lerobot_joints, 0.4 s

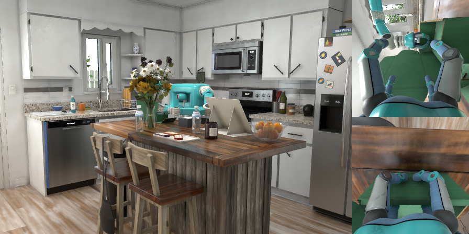R joints 102 41 -107 94 -74 62 111, 468 -135 963, 1 -1 -100, -70 71 -2, 14, tips 0 -16 119, 16 0 119, 0 11 117, -11 0 118. L joints 41 47 -44 91 -27 51 131, 461 94 1053, -3 -100 3, -66 0 -75, 108, tips 0 59 123, 62 0 123, 0 -62 124, -62 0 124. Torso joints 489. Base. Camera 2311 2411 1340, -65 -75 -12, -75 66 0
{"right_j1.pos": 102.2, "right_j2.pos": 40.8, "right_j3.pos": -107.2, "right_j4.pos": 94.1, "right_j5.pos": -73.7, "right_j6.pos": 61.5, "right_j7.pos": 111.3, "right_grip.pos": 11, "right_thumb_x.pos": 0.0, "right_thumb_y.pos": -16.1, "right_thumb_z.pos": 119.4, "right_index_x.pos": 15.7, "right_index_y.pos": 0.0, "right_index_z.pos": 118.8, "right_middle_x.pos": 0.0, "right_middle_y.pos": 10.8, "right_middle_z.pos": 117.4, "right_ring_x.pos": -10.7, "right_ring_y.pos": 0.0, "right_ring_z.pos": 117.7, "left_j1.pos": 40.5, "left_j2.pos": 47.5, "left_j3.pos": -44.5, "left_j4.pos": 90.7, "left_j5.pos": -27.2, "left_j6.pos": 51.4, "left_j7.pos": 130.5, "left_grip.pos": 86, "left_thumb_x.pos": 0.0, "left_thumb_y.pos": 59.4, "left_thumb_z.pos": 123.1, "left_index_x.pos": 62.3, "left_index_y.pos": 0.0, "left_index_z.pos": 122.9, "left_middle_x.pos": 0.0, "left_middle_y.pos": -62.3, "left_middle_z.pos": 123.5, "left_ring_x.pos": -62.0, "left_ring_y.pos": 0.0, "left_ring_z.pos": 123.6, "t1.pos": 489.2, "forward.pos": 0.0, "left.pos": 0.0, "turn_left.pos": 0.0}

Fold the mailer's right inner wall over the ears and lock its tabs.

{"right_j1.pos": 102.1, "right_j2.pos": 40.7, "right_j3.pos": -107.2, "right_j4.pos": 93.5, "right_j5.pos": -73.4, "right_j6.pos": 61.8, "right_j7.pos": 110.7, "right_grip.pos": 0, "right_thumb_x.pos": 0.0, "right_thumb_y.pos": -1.9, "right_thumb_z.pos": 111.8, "right_index_x.pos": -6.9, "right_index_y.pos": 0.0, "right_index_z.pos": 104.9, "right_middle_x.pos": 0.0, "right_middle_y.pos": -8.5, "right_middle_z.pos": 105.4, "right_ring_x.pos": 9.7, "right_ring_y.pos": 0.0, "right_ring_z.pos": 103.7, "left_j1.pos": 39.8, "left_j2.pos": 46.5, "left_j3.pos": -45.3, "left_j4.pos": 88.7, "left_j5.pos": -27.4, "left_j6.pos": 52.4, "left_j7.pos": 130.1, "left_grip.pos": 96, "left_thumb_x.pos": 0.0, "left_thumb_y.pos": 67.4, "left_thumb_z.pos": 121.1, "left_index_x.pos": 58.3, "left_index_y.pos": 0.0, "left_index_z.pos": 122.9, "left_middle_x.pos": 0.0, "left_middle_y.pos": -60.3, "left_middle_z.pos": 123.5, "left_ring_x.pos": -75.3, "left_ring_y.pos": 0.0, "left_ring_z.pos": 117.6, "t1.pos": 488.4, "forward.pos": 0.0, "left.pos": 0.0, "turn_left.pos": 0.0}
